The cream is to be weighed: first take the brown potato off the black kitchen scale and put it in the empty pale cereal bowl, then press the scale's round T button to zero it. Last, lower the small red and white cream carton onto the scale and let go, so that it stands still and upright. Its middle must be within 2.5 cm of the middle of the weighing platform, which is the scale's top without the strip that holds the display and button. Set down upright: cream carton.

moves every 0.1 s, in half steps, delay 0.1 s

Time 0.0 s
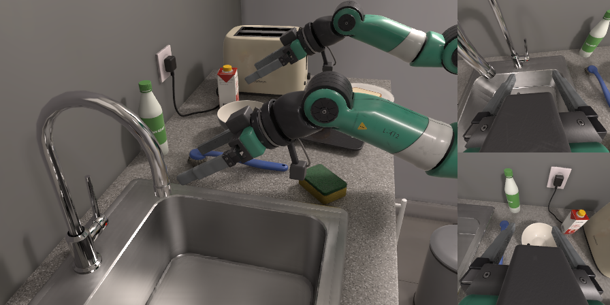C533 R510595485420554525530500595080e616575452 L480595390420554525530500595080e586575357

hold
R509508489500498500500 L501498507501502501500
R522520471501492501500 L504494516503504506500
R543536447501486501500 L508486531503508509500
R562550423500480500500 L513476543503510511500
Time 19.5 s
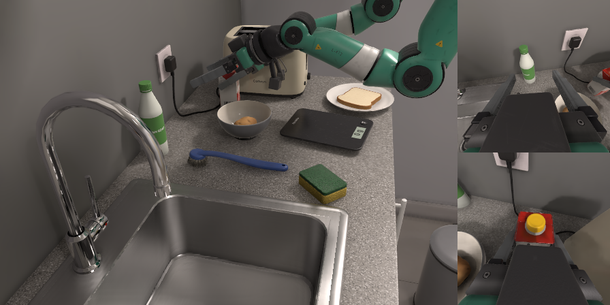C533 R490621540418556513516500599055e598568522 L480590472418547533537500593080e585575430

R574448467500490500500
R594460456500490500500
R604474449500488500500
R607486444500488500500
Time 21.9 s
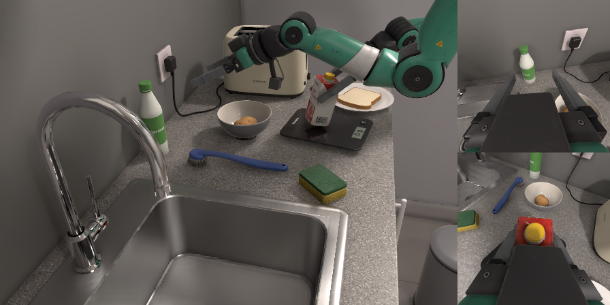C533 R551617494420559489487500599054e656576525 L480590472418547533537500593080e585575430

R500502497502494482500
R501504499502494482500
R501508499502496484500
R500514500502496487500
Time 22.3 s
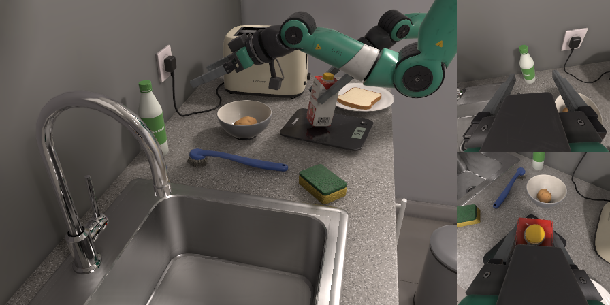C533 R551617494427567487483500599055e654577522 L480590472418547533537500593080e585575430

R500518500502496490500
R500520500502498493500
R500514500501498496500
R501510499
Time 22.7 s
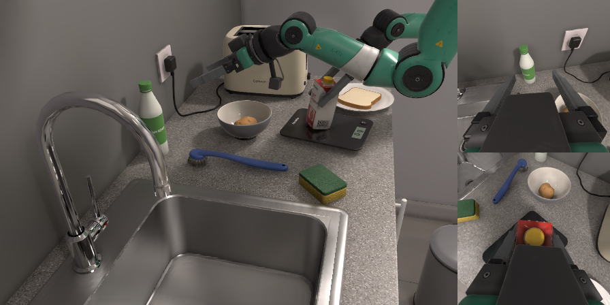C533 R551620494430570487482500598055e652577521 L480590472418547533537500593080e585575430

hold
hold
hold
R500506500
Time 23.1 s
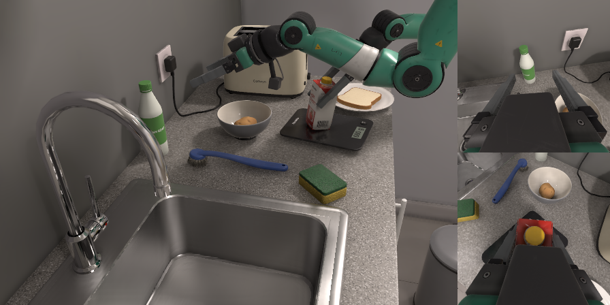C533 R551620494430570487481500598055e652577521 L480590472418547533537500593080e585575430

R493508498
R487508498
R487506498
R490504498
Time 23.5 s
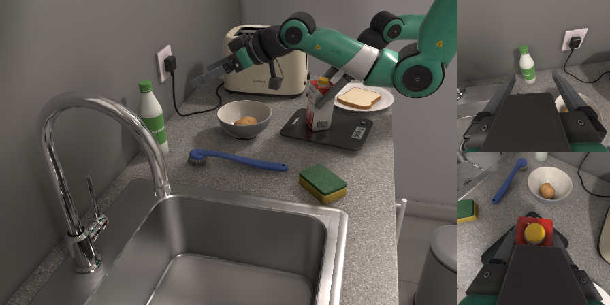C533 R549621493430570487481500598055e650578520 L480590472418547533537500593080e585575430

hold
hold
hold
R500500500500500500515
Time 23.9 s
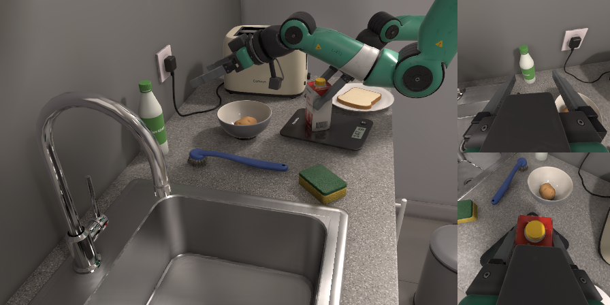C533 R548621493430570487481500598054e649578520 L480590472418547533537500593080e585575430

hold
hold
hold
hold
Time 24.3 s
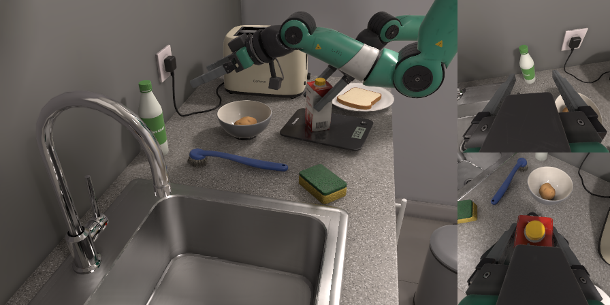C533 R548621493430570487481500598069e649578520 L480590472418547533537500593080e585575430

hold
R501498501500500500511
R510486502500500503500
R523472503498500507500
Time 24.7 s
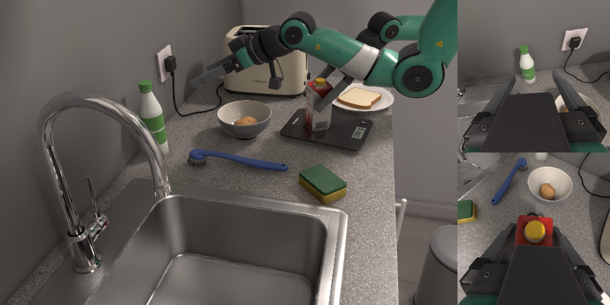C533 R549621493430570487481500598080e649578520 L480590472418547533537500593080e585575430

R539452506498500516500
R551436509497500523500
R554426509495500527500
R551426509494500528500
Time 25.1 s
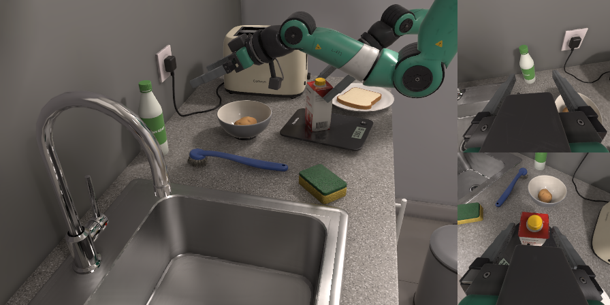C533 R556612495423563486482500598080e660575525 L480590472418547533538500593080e585575430

R541436508494500525500
R530448505495500521500
R517468503
hold
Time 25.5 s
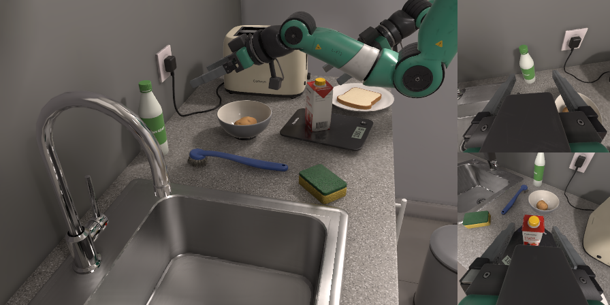C533 R562602496416552484482500598080e668570531 L480590472418547533538500593080e585575430

R503494500
hold
hold
hold
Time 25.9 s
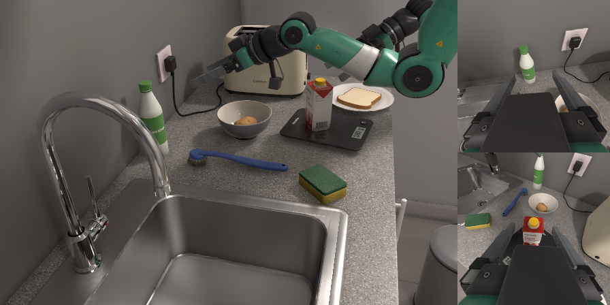C533 R562602496416552484482500598080e669570532 L480590472418547533537500593080e585575430

hold
hold
hold
hold
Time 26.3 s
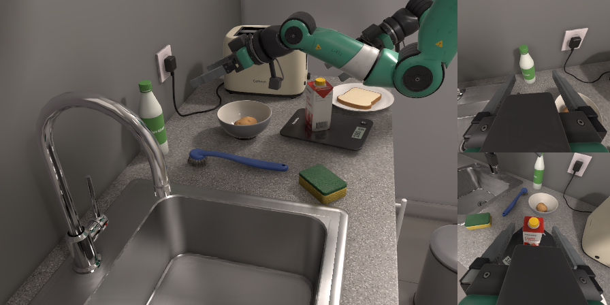C533 R562602496416552484482500598080e669570532 L480590472418547533537500593080e585575430

hold
hold
hold
hold
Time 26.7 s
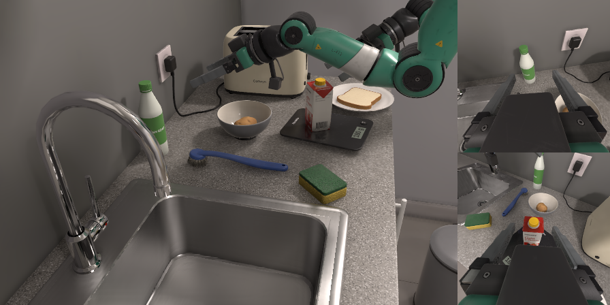C533 R562602496416552484482500598080e669570532 L480590472418547533537500593080e585575430

done
